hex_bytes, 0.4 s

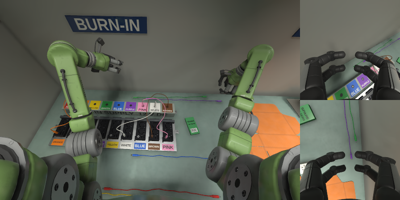R 433 555 466, -9 99 12, 15 -11 98, 20, tips 18 -18 130, 18 18 131, -18 18 130, -18 -18 130. L -171 401 501, 43 64 63, 83 0 -56, 21, tips 18 18 131, 18 -18 130, -18 -18 130, -18 18 130. Base. Camera 712, 0 82 57, 100 0 0

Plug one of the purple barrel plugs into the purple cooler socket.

68F7FCCEA86F7176F7D61800800800800800800800800800800800800802804801800800800D65800800800800800800800800800800800800800800800
